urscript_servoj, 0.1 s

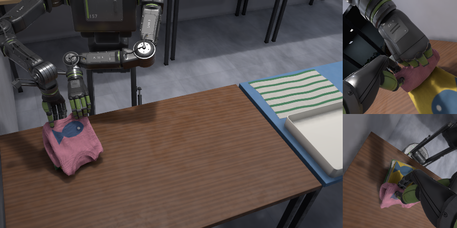R joints 81 33 -88 77 85 -87 -144, 567 -197 180, 56 9 -82, -82 -11 -57, 4, tips 17 39 124, 21 59 125, 4 57 125, -13 53 121, -28 54 109. L joints 66 -6 -94 84 4 -99 95, 517 -107 178, 43 12 -90, -89 -12 -44, 6, tips 16 -39 122, 21 -60 125, 5 -60 124, -13 -56 122, -27 -58 110. Torso joints 468. Base. Camera 1560 90 1138, -73 12 -68, 11 99 6
servoj([1.4200, 0.5756, -1.5316, 1.3444, 1.4883, -1.5265, -2.5132]) # right
rq_move(245) # right
set_thumb([0.017, 0.039, 0.124]) # right
set_index([0.021, 0.059, 0.125]) # right
set_middle([0.004, 0.057, 0.125]) # right
set_ring([-0.013, 0.053, 0.121]) # right
set_little([-0.028, 0.054, 0.109]) # right
servoj([1.1437, -0.1066, -1.6362, 1.4617, 0.0646, -1.7340, 1.6653]) # left
rq_move(240) # left
set_thumb([0.016, -0.039, 0.122]) # left
set_index([0.021, -0.060, 0.125]) # left
set_middle([0.005, -0.060, 0.124]) # left
set_ring([-0.013, -0.056, 0.122]) # left
set_little([-0.027, -0.058, 0.110]) # left
set_torso([0.468])
set_base([0.000, 0.000, 0.0000])

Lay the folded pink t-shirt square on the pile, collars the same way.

servoj([1.3985, 0.6064, -1.5382, 1.3860, 1.4840, -1.5179, -2.5143]) # right
rq_move(255) # right
set_thumb([0.016, 0.049, 0.120]) # right
set_index([0.020, 0.051, 0.123]) # right
set_middle([0.005, 0.054, 0.124]) # right
set_ring([-0.013, 0.053, 0.122]) # right
servoj([1.0882, -0.1257, -1.6296, 1.4561, 0.0027, -1.7539, 1.6621]) # left
rq_move(255) # left
set_thumb([0.016, -0.045, 0.120]) # left
set_index([0.020, -0.054, 0.123]) # left
set_middle([0.005, -0.058, 0.124]) # left
set_torso([0.467])
set_base([0.000, 0.000, -0.0002])
